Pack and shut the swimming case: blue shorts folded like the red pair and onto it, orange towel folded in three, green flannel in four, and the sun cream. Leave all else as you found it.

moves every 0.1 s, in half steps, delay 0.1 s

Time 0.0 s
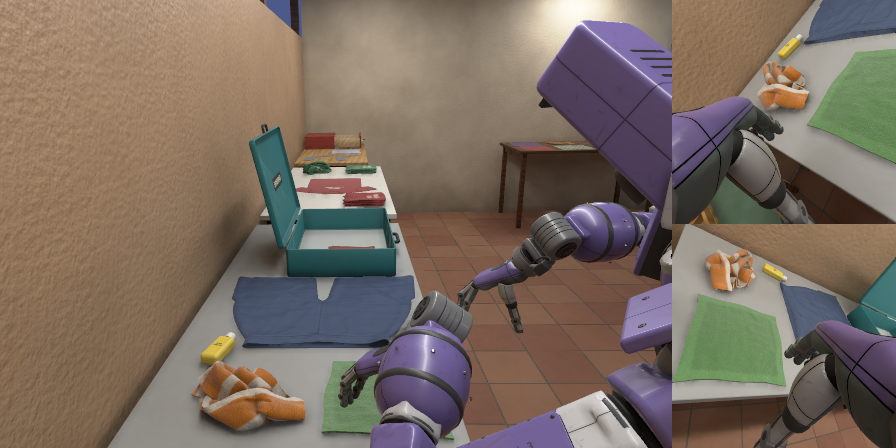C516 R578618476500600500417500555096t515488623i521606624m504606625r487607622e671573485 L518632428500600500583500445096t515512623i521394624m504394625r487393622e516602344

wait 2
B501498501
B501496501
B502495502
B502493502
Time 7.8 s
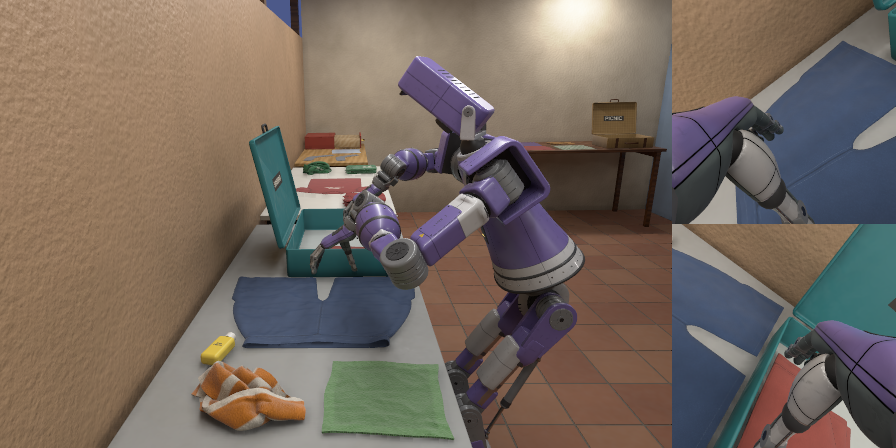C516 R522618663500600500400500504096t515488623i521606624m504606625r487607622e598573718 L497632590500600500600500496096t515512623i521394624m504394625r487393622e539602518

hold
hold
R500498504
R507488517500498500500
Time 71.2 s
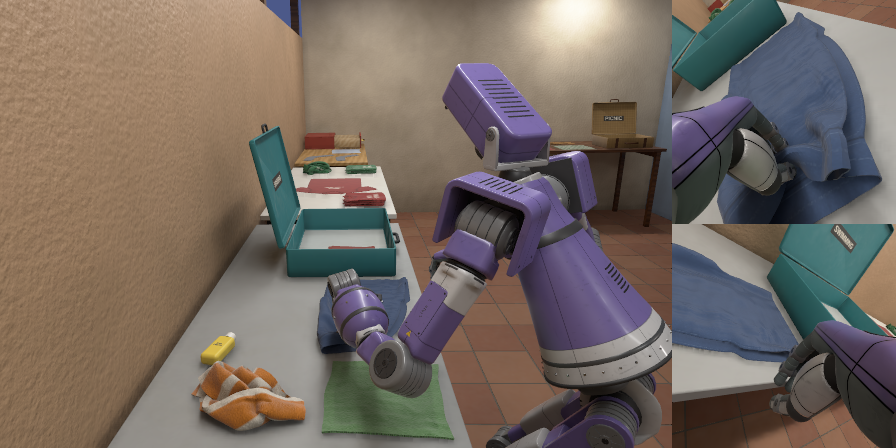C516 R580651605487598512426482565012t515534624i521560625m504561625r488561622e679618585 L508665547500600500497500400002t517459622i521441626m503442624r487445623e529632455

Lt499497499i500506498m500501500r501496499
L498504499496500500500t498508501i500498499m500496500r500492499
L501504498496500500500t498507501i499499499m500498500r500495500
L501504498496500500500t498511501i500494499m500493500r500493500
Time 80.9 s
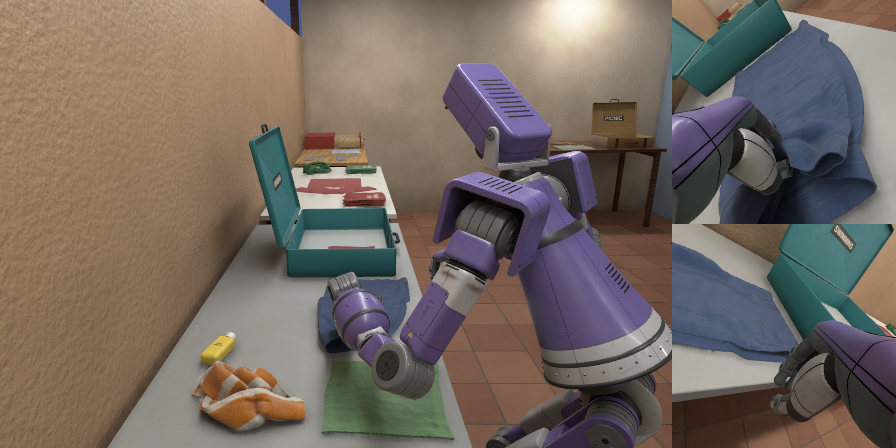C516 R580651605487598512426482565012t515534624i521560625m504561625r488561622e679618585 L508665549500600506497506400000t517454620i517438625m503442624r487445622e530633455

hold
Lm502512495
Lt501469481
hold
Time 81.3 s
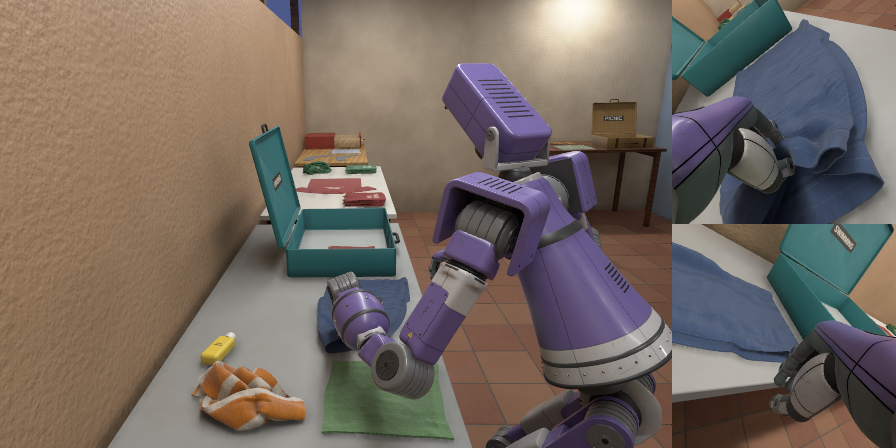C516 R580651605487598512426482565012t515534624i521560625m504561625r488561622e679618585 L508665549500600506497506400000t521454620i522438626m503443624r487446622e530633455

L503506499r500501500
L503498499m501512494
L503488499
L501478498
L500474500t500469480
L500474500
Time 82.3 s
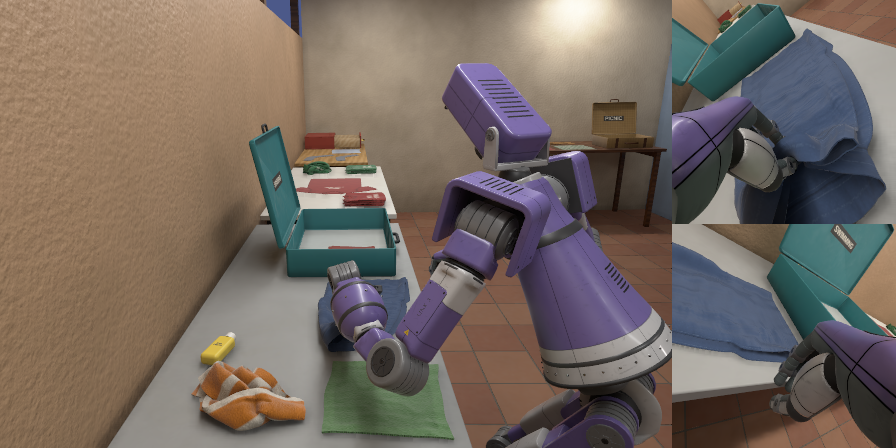C516 R580651605487598512426483565012t515534624i521560625m504561625r488561622e679618585 L508657549500600506497506400000t521453620i521437626m503445624r487446622e528631455

L499462479509500500500
L498464477508500502500e505494476
L498464477506500501500
L502464474507500499500
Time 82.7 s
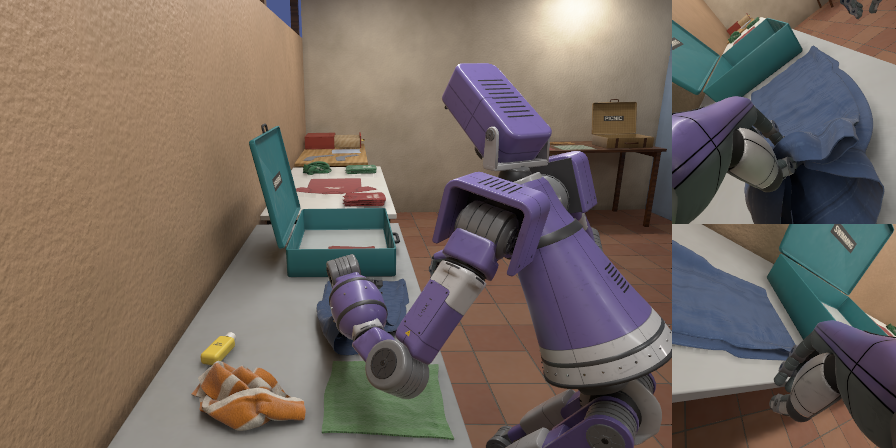C516 R580651605487598512426482565012t515534624i521560625m504561625r488561622e679618585 L508649545500599512497512401000t521453620i521437626m503445624r487446622e528629450

L501466471510500498500
L499466470512500499500
L498466468512500499500
L499466466511500501500
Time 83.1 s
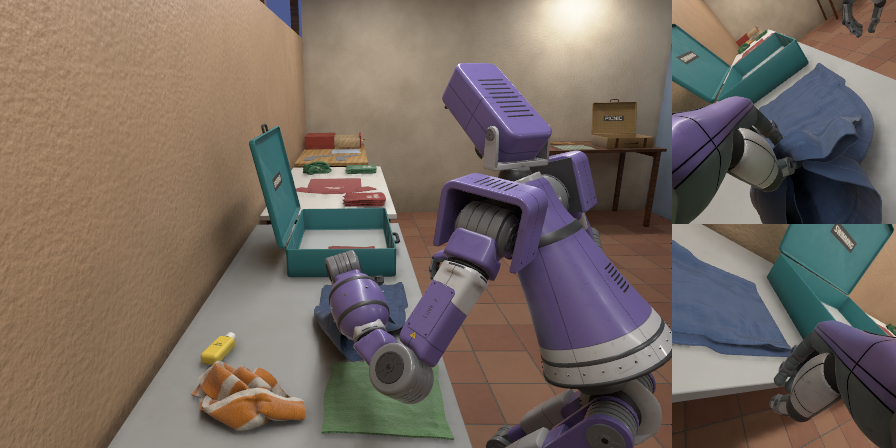C516 R580651605487598512426483565012t515534624i521560625m504561625r488561622e679618585 L508642540501598518497518402000t521453620i521437626m503445624r487446622e529627443

L500470469509500500500
L499480479
hold
L500500500500500500500
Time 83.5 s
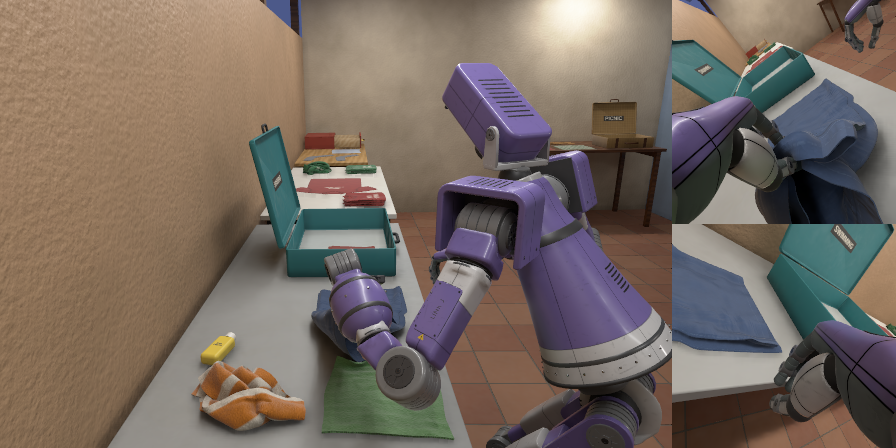C516 R580651605487598512426482565012t515534624i521560625m504561625r488561622e679618585 L508635533501597526497526403000t521453620i521437626m503445624r487446622e530624436

L500500500
hold
hold
hold
L497486519498498499500
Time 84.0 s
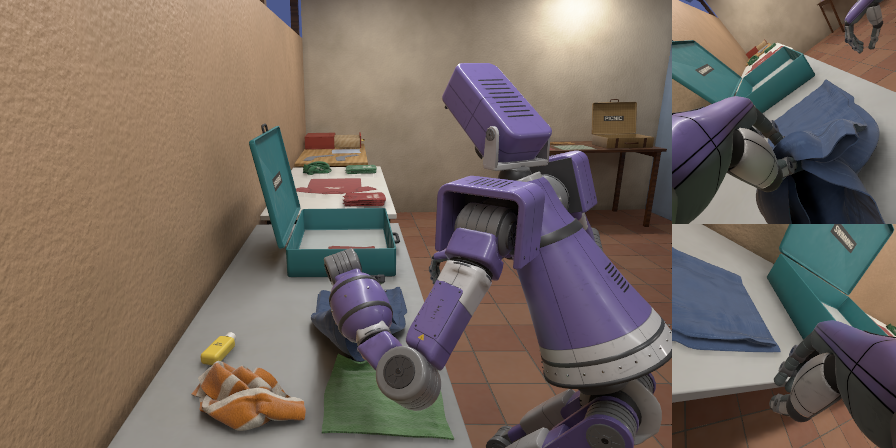C516 R580651605487598512426483565012t515534624i521560625m504561625r488561622e679618585 L508635533501597526497526403000t521453620i521437626m503445624r487446622e530624436

L496472540496496500500
L495468551493496501500
L494470553493496501500
L494472553494496499500
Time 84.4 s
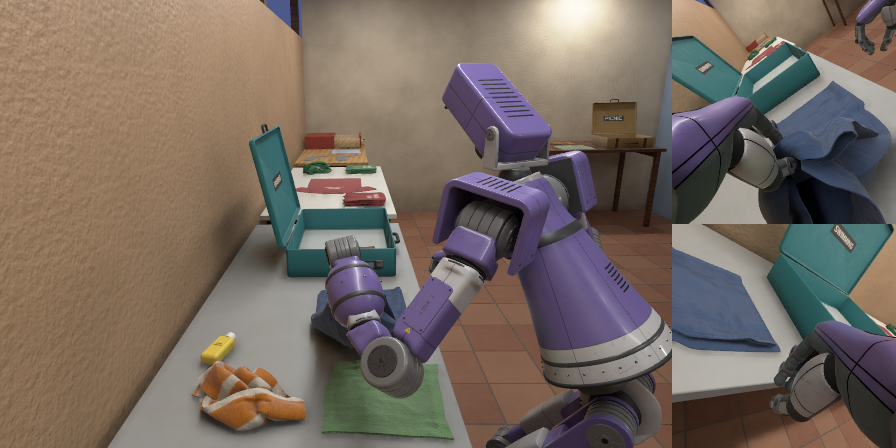C516 R580651605487598512426483565012t515534624i521560625m504561625r488561622e679618585 L507630541500598522499522402000t521453620i521437626m503445624r487446622e524624444

L493474555492494498500
L493476555491494500500
L493476555490496502500
L493480555491496500500
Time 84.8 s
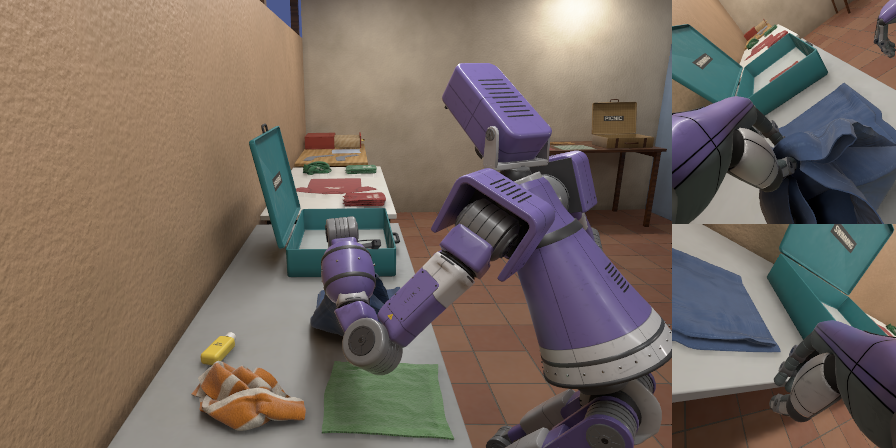C516 R580651605487598512426483565012t515534624i521560625m504561625r488561622e679618585 L505625553500599515503515401000t521453620i521437626m503445624r487446622e516622460

L492482556489496499500
L492488556489496499500
L494492557491498500500
L495498560489498499500
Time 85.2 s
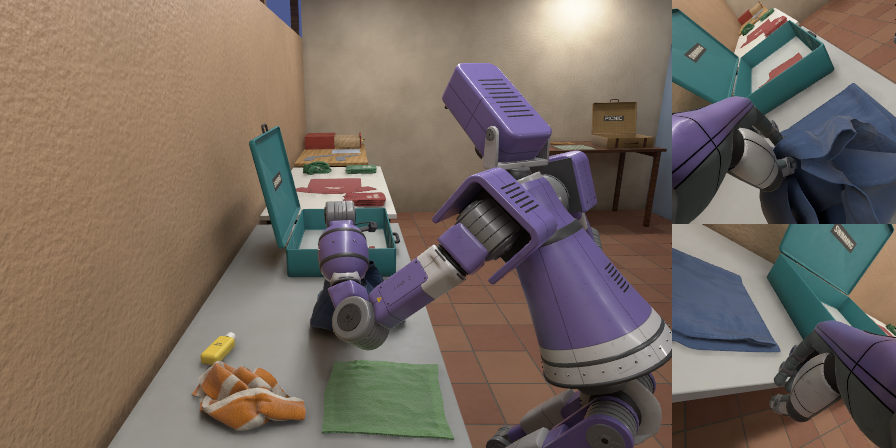C516 R580651605487598512426483565012t515534624i521560625m504561625r488561622e679618585 L504622565500600507506507400000t521453620i521437626m503445624r487446622e511618476

L493500559487498500500
L493502559488498501500
L494506557488498501500
L495510560487498498500
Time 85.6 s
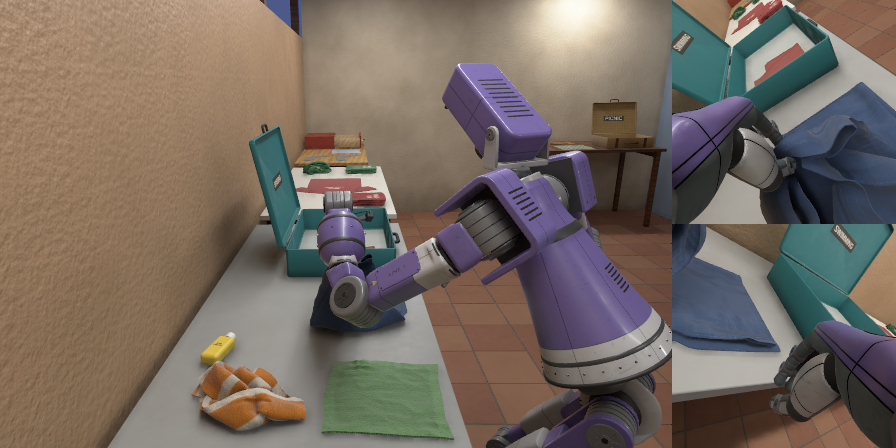C516 R580651605487598512426483565012t515534624i521560625m504561625r488561622e679618585 L502622577500600498507498400000t521453620i521437626m503445624r487446622e510613491

L495510555489498499500
L497506534
L499502511499500502500
hold
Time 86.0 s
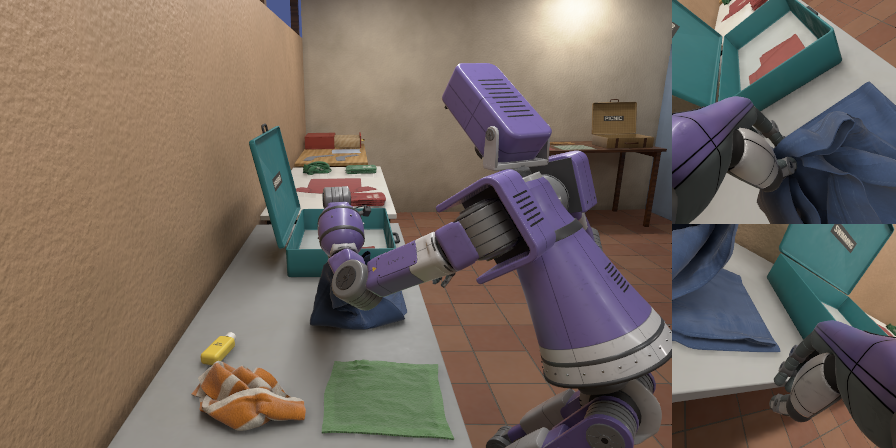C516 R580651605487598512426483565012t515534624i521560625m504561625r488561622e679618585 L502624586501600491508491401000t521453620i521437626m503445624r487446622e511608502

hold
L500500500
hold
hold
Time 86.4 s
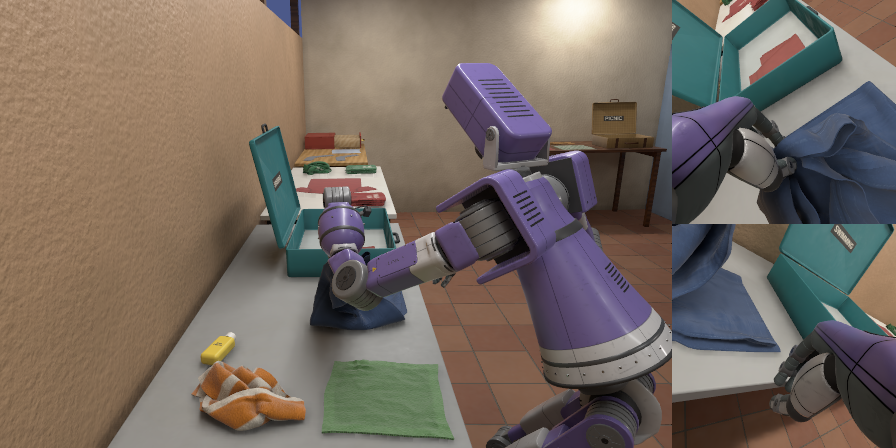C516 R580651605487598512426483565012t515534624i521560625m504561625r488561622e679618585 L502624586500600491508491401000t521453620i521437626m503445624r487446622e511608502

hold
hold
hold
hold
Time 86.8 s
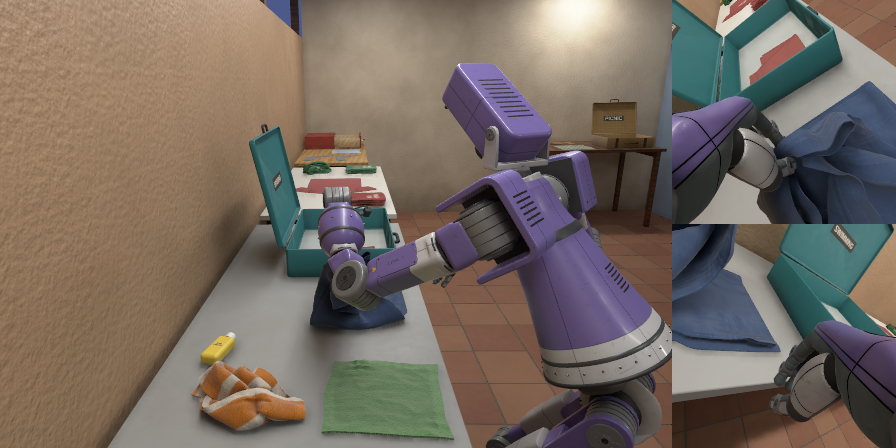C516 R580651605487598512426483565012t515534624i521560625m504561625r488561622e679618585 L502624586500600491508491401000t521453620i521437626m503445624r487446622e511608502

hold
hold
hold
hold
L498508517498500499500
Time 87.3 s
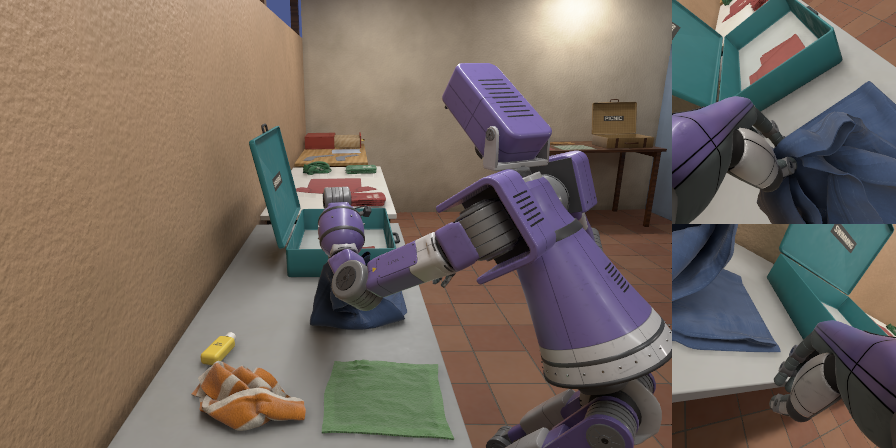C516 R580651605487598512426483565012t515534624i521560625m504561625r488561622e679618585 L502624586500600491508491401000t521453620i521437626m503445624r487446622e511608502

L499516533
L500520540
L499520538
L498520537
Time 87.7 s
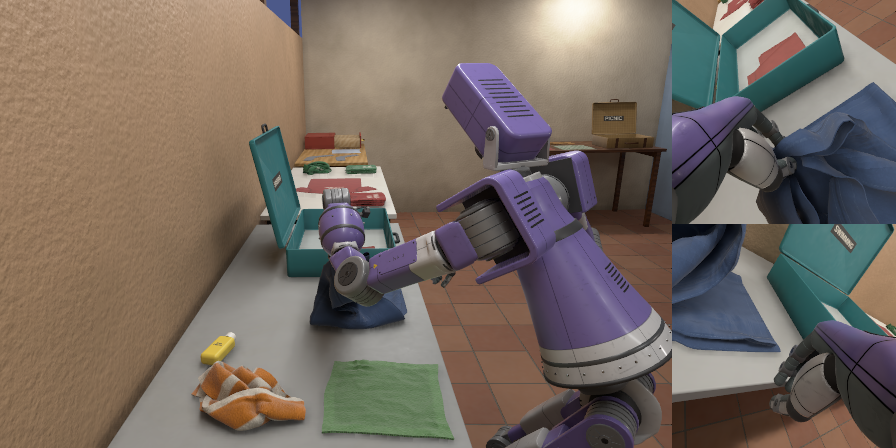C516 R580651605487598512426483565012t515534624i521560625m504561625r488561622e679618585 L502627592501600490508490401000t521453620i521437626m503445624r487446622e513607506

L498520537500500500500
L498524537
L500524536499500502500
L498524535
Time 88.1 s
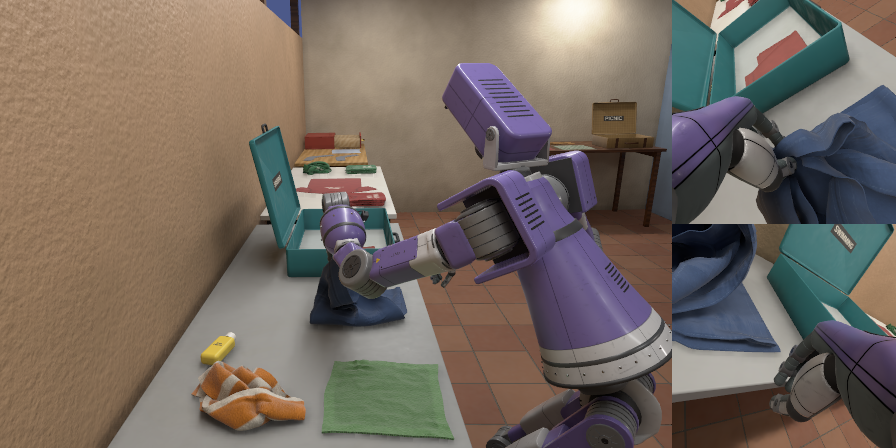C516 R580651605487598512426483565012t515534624i521560625m504561625r488561622e679618585 L501632600501599490508490401000t521453620i521437626m503445624r487446622e516605512

L498524535
L499528533503500499500
L498528532
L498528532
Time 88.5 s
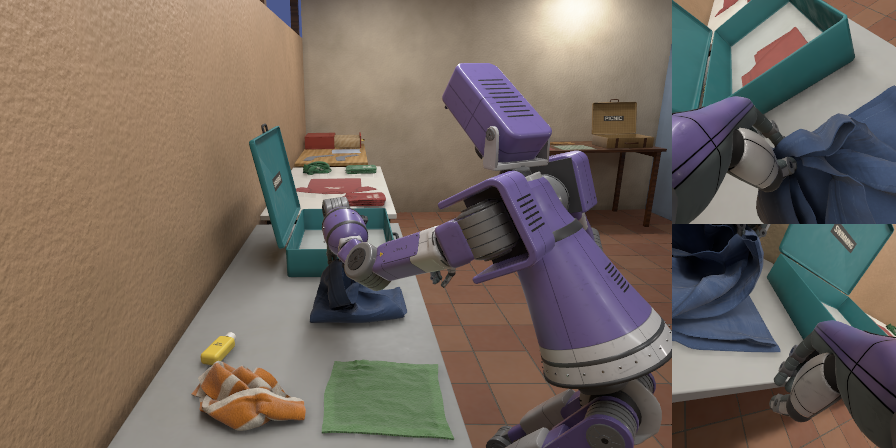C516 R580651605487598512426483565012t515534624i521560625m504561625r488561622e679618585 L501637606501599490508490401000t521453620i521437626m503445624r487446622e519603518

L500528531502500501500
L500530531504500502500e510482521
L497530530e507476517
L497530528504500500500e510478521
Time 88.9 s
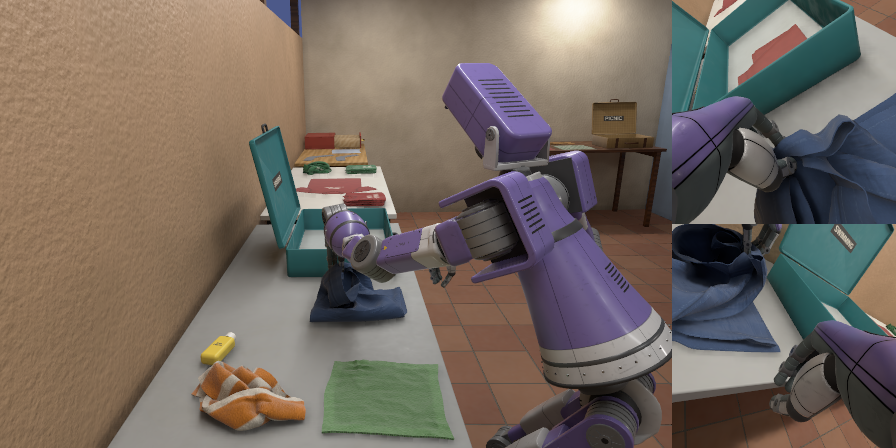C516 R580651605487598512426483565012t515534624i521560625m504561625r488561622e679618585 L501644614501600491507491401000t521453620i521437626m503445624r487446622e523600524

L498532526506500501500e514484522
L500534527506500501500e520480528
L499532524506500501500e525476530
L499520515
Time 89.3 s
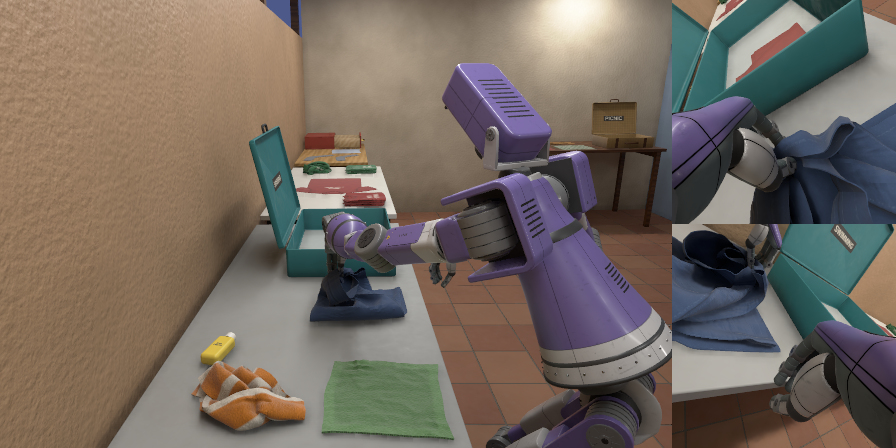C516 R580651605487598512426483565012t515534624i521560625m504561625r488561622e679618585 L500651620500600494507494400000t521453620i521437626m503445624r487446622e526595529

hold
hold
R500500500
L500500500500498500500
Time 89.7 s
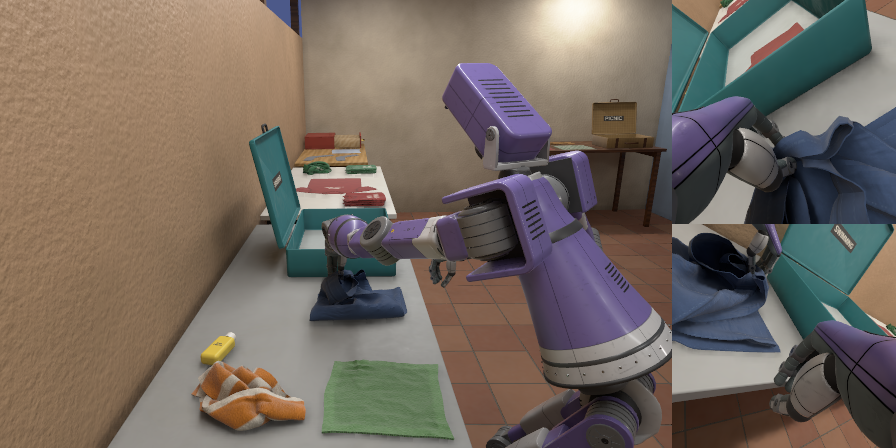C516 R580651605487598512426483565012t515534624i521560625m504561625r488561622e679618585 L500653622500600496507496400000t521453620i521437626m503445624r487446622e528593532

hold
hold
L499506502504500500500
L500512504511500501500
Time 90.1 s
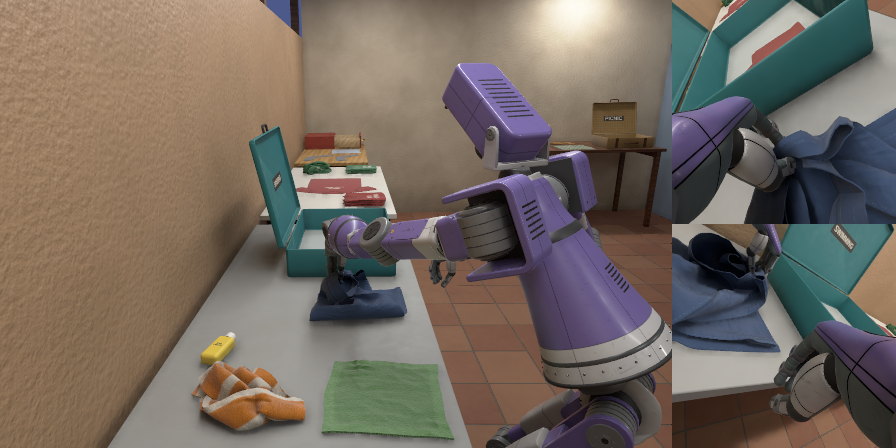C516 R580651605487598512426483565012t515534624i521560625m504561625r488561622e679618585 L500654622500600496508496400000t521453620i521437626m503445624r487446622e528593532

L500512509513500502500
L498508513513500502500t501469481i498528488m502510495
L500504513512500499500t499478488i499523491m502507497r500499500e495502496
L499502511512500499500t496498499i499511497m501500500r500495500e491504491
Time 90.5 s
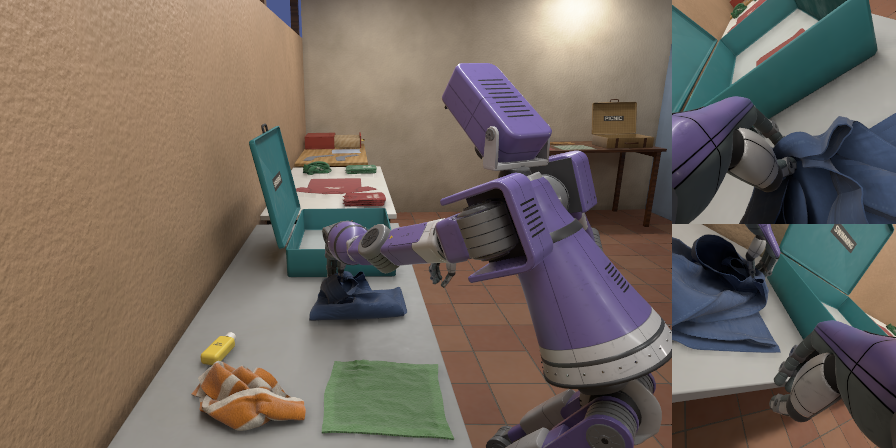C516 R580651605487598512426483565012t515534624i521560625m504561625r488561622e679618585 L500656623499600503508503400000t521453620i521437626m503445624r487446622e528597530

L498500508511500501500t494513503i498503499m501495501r500492500e493504492
L499500506508500502500t493514504r500494500e498504495
L500500509508500502500t493517503i498499499m500492500r500494500e500502500
L500502509507500499500t495511502i499499500m500496500r500498500e500502500
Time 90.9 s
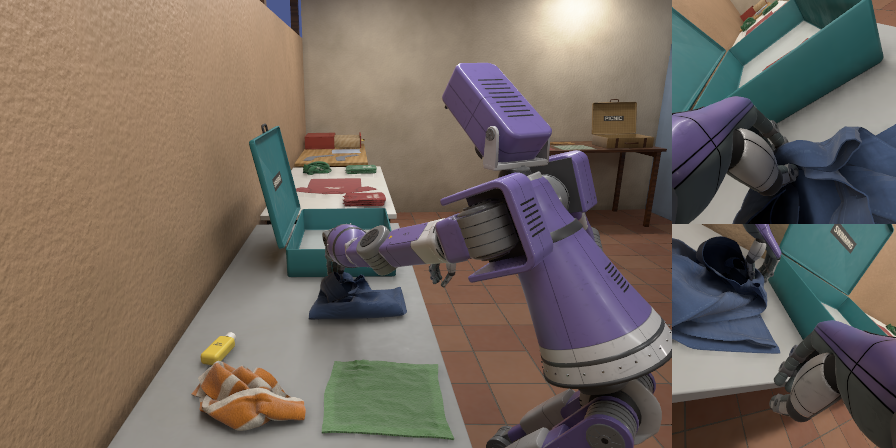C516 R580651605487598512426482565012t515534624i521560625m504561625r488561622e679617585 L500656626499599512508512401008t517463623i521439625m504441625r487440622e526597529

L498500508507500499500t497511500i500495500m500494500r500495500e501500503
L498500508506500501500i500497500m500498500r500497500e501500503
L500500509506500501500t499508499i500494500m500495500r500494500e504500502
L500502509506500501500t500503499i500497500m500498500r500497500e504500502
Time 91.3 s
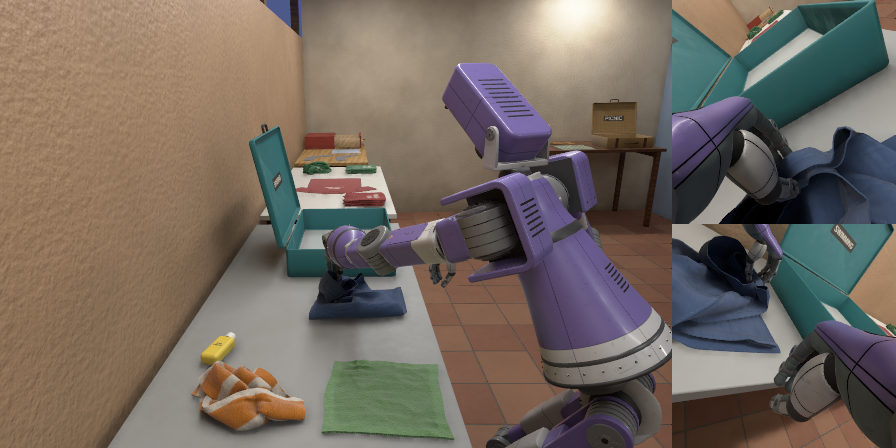C516 R580651605487598512426482565012t515534624i521560625m504561625r488561622e679618585 L500656628499599517508517402027t513477625i521435625m504434625r487435622e527597529

L500500509508500502500t502501500i500494500m500495500r500494500e502500501
L500500509508500502500t502499500m500496500e505500504
L498500513511500501500i500496500m500496500r500496500e510498507
L498498517513500500500e515496514
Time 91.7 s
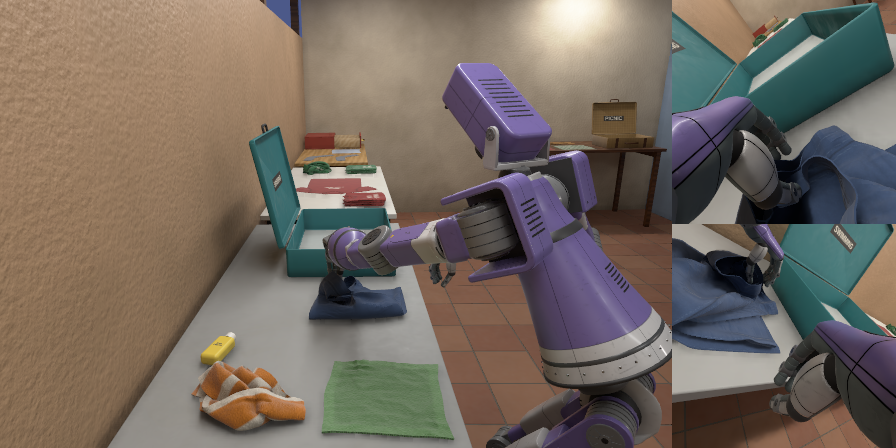C516 R580651605487598512426482565012t515534624i521560625m504561625r488561622e679617585 L500656630498597522508522403035t514480624i521429625m504430625r487429622e527597529

L498494521515500501500e524488523
L498492521515500501500e531484528
L500490518517500502500e514498512
L499484515517500502500e492512489
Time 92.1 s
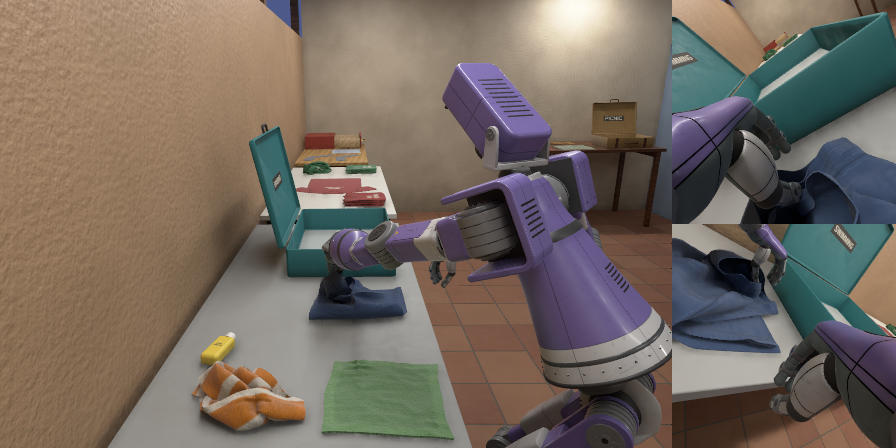C516 R580651605487598512426483565012t515534624i521560625m504561625r488561622e679618585 L499655635498595533508533406037t515479624i521428625m504428625r487427622e532595534

L495466506508500502500e460510467
L497454496497500501500
L501448489492500498500
L497442483492500498500t500499500
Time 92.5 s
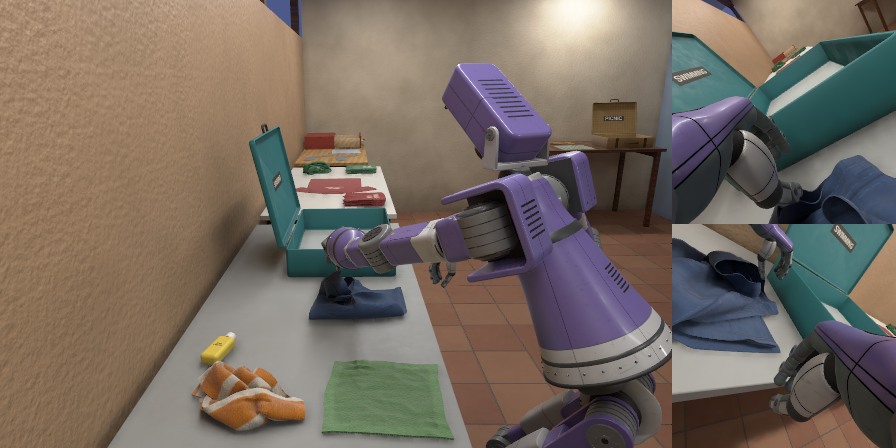C516 R579651605487598512426483565012t515534624i521560625m504561625r488561622e679618585 L499648637496592538507538408037t515479624i521427625m504428625r487427622e525596529

L494440477490500497500
L490442466487500498500r500501500
L484450452487500498500t500499500r500503500
L476464435489500499500t501489498i500506499m500503499r500504500e445472440
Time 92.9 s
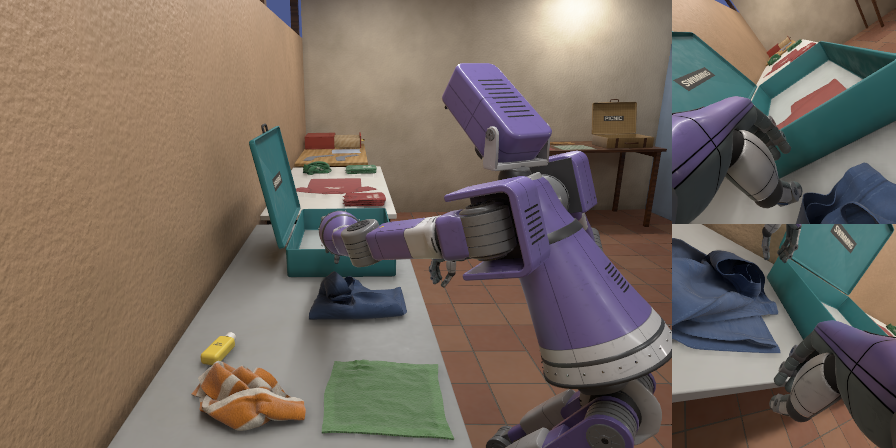C516 R580651605487598512426482565012t515534624i521560625m504561625r488561622e679618585 L498635631497595531508531405036t515479624i521427625m504428625r487427622e515589521

L471474423490500497500t500498500i500502500m500503500e447476431
L471482419490502497500t501494499i500503500m500502500r500503500e455484429
L470486416492502498500t501485496i500508498m500505499e458488426
L471490419492500498500t500499501i500503500m500504500r500502500
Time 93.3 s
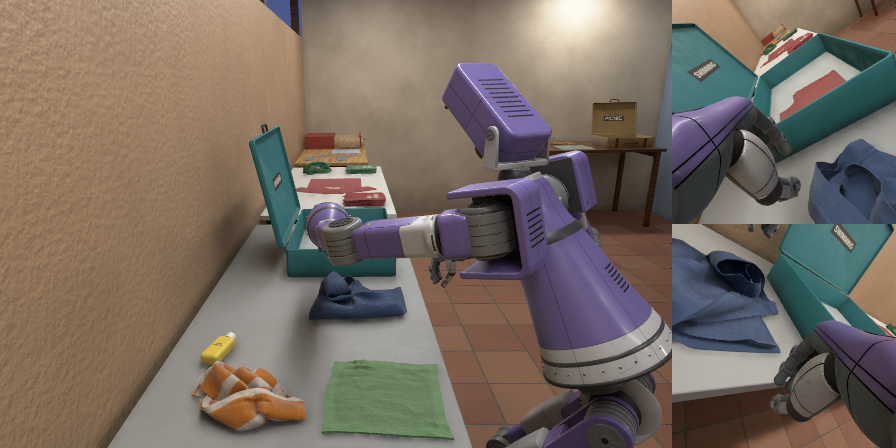C516 R580651605487598512426482565012t515534624i521560625m504561625r488561622e679617585 L493630618498597524508524403028t515473623i521431625m504430625r487431622e503584507

L469494418492500498500t500497500i500503500m500502500r500502500
L469496418492500498500t501487496i500509498m500505499
L478498440t500501500i500499500m500500501
L491498473t501492498i500504499m500503499
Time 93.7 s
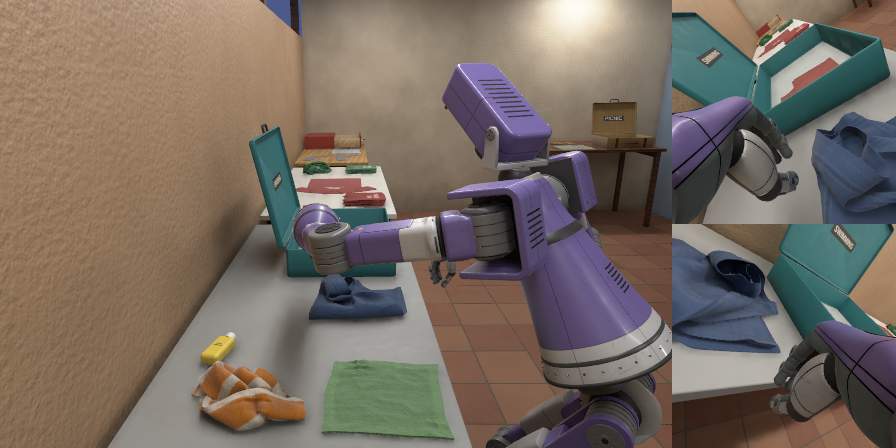C516 R580651605487598512426482565012t515534624i521560625m504561625r488561622e679618585 L485628597498598518508518402013t516464622i521438624m504434624r487434622e497583491

Lt499513504i500494502m500498501
hold
Rt500499500i500501500 Lt499509502i500497501m500499501r500501500
R479494497499494497500t500496500i500504500m500504500r500503500 L506502478498500499500
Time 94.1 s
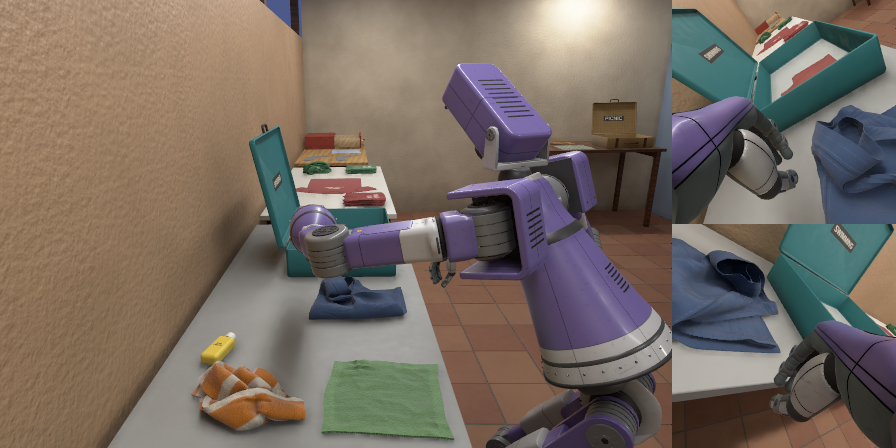C516 R580651605487598512426483565012t515534624i521560625m504561625r488561622e679618585 L484628594499598517508518402018t515468624i521436625m504435625r487434622e496583488

R448484492497486496500t500499500i500501500m500501500r500501500 L518502446496500500500i500499500
R426476488498480495500t500495500i500505500m500505500r500505500 L523504422494500499500i500501500m500501500r500501500e489488428
R419474487496478494500t500497500i500503500m500502500r500502500 L526504415492500498500i500499500
R419474487496478494500t500494500i500506500m500506500r500506500 L526502415492500498500t500498500i500501500r500501500
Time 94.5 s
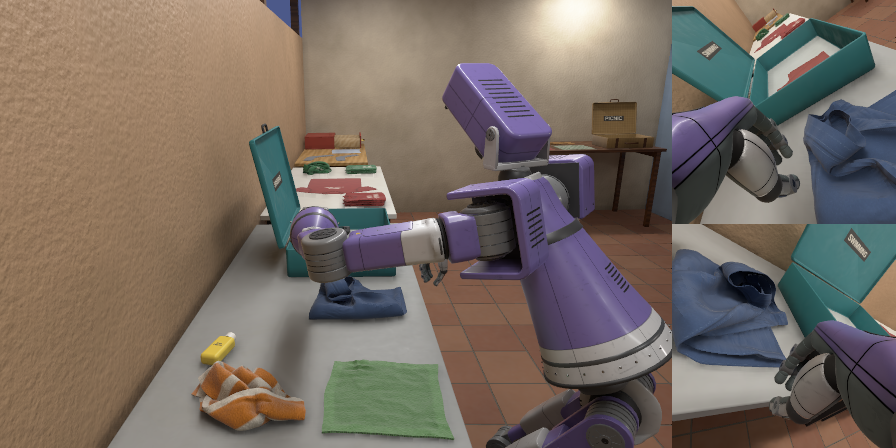C516 R570648603489599510420485559017t515531624i521563625m504563625r488564622e669621590 L487628584498599515508515401021t515471624i521435625m504435625r487435622e495582479

R422474486496478494500m500504500r500504500 L528504416492502498500t501489498i500505499m500503499r500501500
R422474486498478495500t501495500i500505500m500505500r500505500 L525504417494502499500t500499500i501500500m500501500r500501500
R420474485497478496500i500504500m500504500r500504500 L525504417494500499500t501491498i500505499m500504499r500502500
R420474485495478496500t500495500i500504500m500505500r500505500 L525504417492500498500t499504502i500500501m500501501
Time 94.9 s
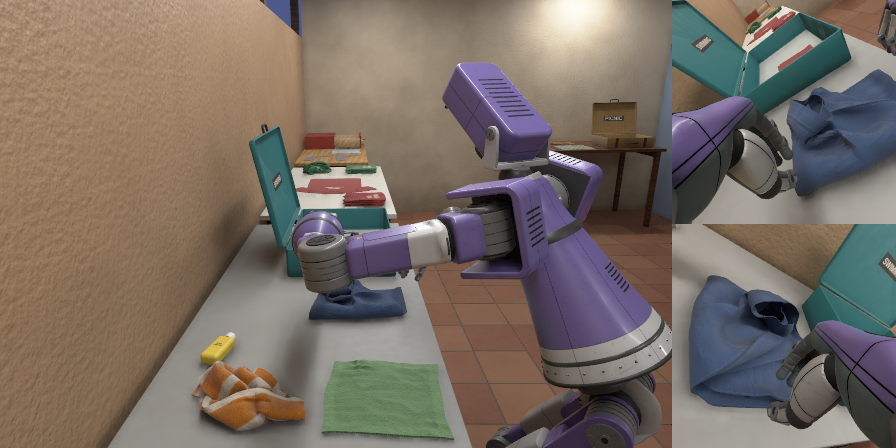C516 R554643600493600506411491545029t515525624i521569625m504569625r488569622e648625596 L493629566499599510508510401012t516465623i521438625m504437625r487436622e495580463

R424476487496478494500t500495500i500505500m500505500r500505500 L526502419492500498500t500498500i500501500m500501500
R421474488496478494500t500495500i500504500m500504500r500504500 L527502418492500498500t500491497i500505499m500503499
R421474488498478495500t500496500i500504500m500504500r500504500 L525504417492500498500t500501500i500499500m500501500e522480428
R421474488497478496500t500495500i500504500m500504500r500504500 L525504417492500498500t500502500i500499500r500501500
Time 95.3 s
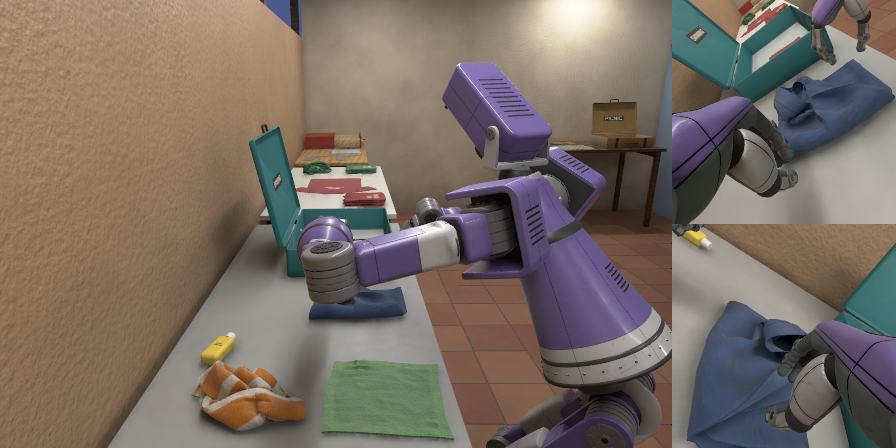C516 R537638597497600502405496530041t515519624i521575625m504575625r488575622e628624599 L498629548499600505508505400008t515462623i521440625m504439625r487438622e498578447

R422476486495478496500t500491500i500509500m500509500r500509500 L527502418494500499500t499507502i500498501
R444482491497484496500t500491500i500509500m500509500r500509500 L520502441495502497500
R473492496t500493500m500506500 L510502471496502498500
Li500501500
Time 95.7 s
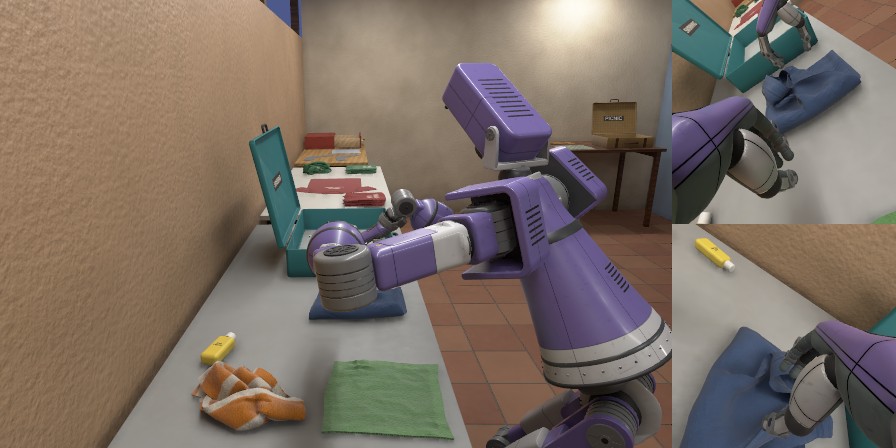C516 R521633595500600500401500515058t515511624i521583625m504584626r487584622e611618600 L503630531500600501508501400012t515466624i521439625m504440625r487439622e504574433

hold
hold
hold
hold
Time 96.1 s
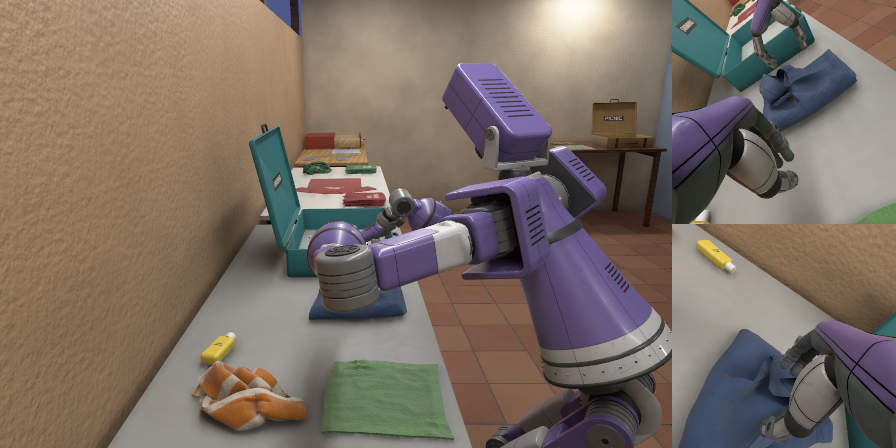C516 R521633595500600500401500515063t515508624i521586625m504586626r487587622e610618600 L504630530500600500507500400012t515467624i521440625m504440625r487439622e504574432

B502497503
B505492507
B508487511
R501500503 B512481516
L499500502 B515477520
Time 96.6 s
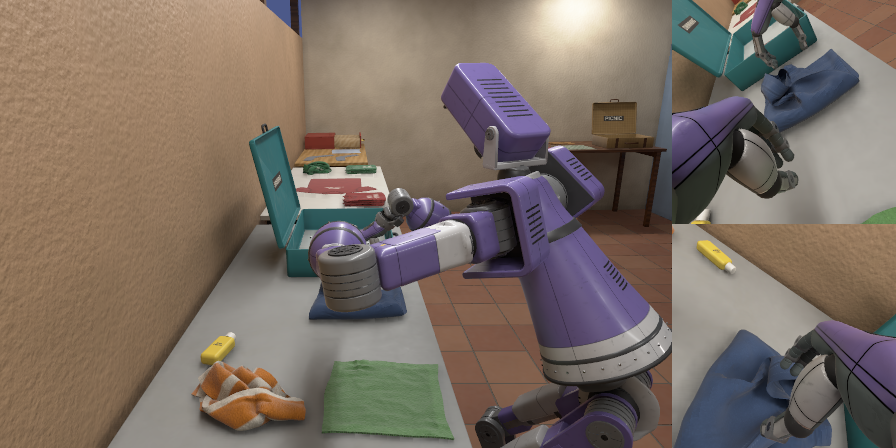C516 R519633596500600500401500513063t515508624i521586625m504586626r487587622e609618603 L503630532500600500509500400012t515467624i521440625m504440625r487439622e506574434

B517473524
B519470526
B521468529
B523465531
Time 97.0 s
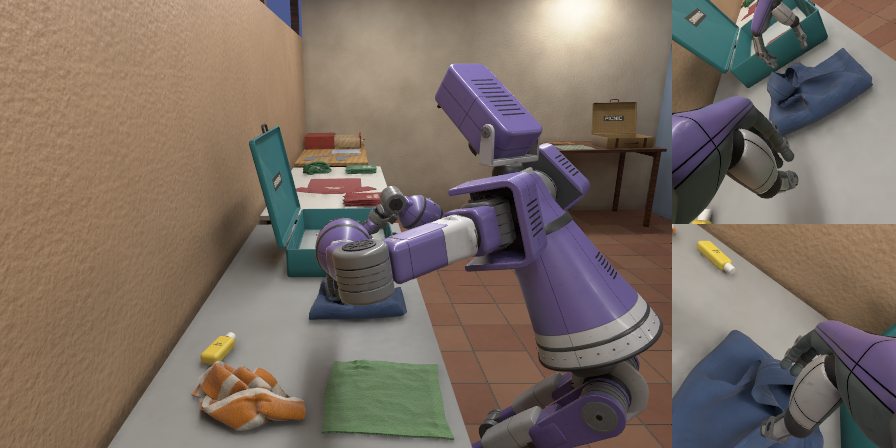C516 R515632602500600500400500506063t515508624i521586625m504586626r487587622e604618616 L503630537500600500516500401012t515467624i521440625m504440625r487439622e512574439

B524464531
B524464532
B523465532
B523465532
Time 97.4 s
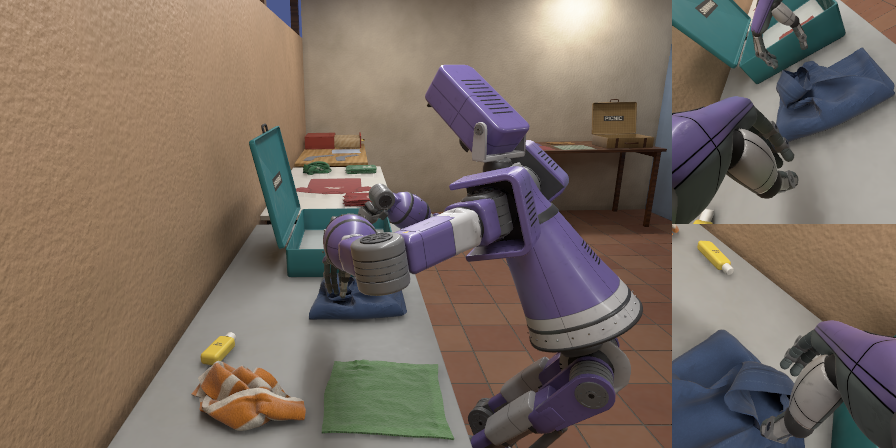C516 R507633611500600500400500497063t515508624i521586625m504586626r487587622e594618632 L502630545500600500525500403012t515467624i521440625m504440625r487439622e520574448

B522466530
B520469527
B518473524
B516477521
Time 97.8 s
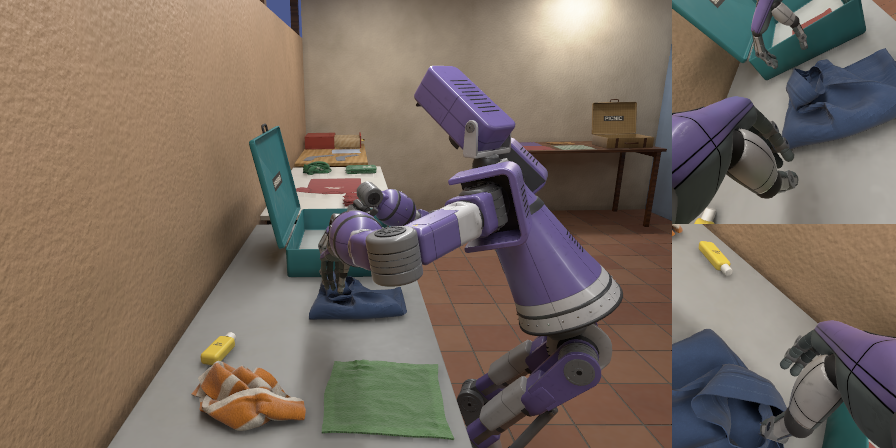C516 R499633618500600500401500488063t515508624i521586625m504586626r487587622e584618647 L500630552500600500534500406012t515467624i521440625m504440625r487439622e526574457

B512481517
B509485513
B506490508
B503496504
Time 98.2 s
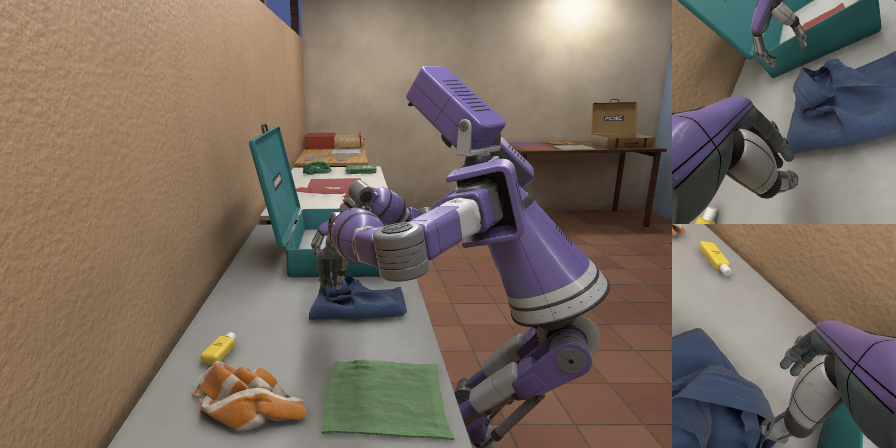C516 R494633622500600500402500483063t515508624i521586625m504586626r487587622e577618655 L498630555500600500539500408012t515467624i521440625m504440625r487439622e530574462

hold
hold
hold
hold
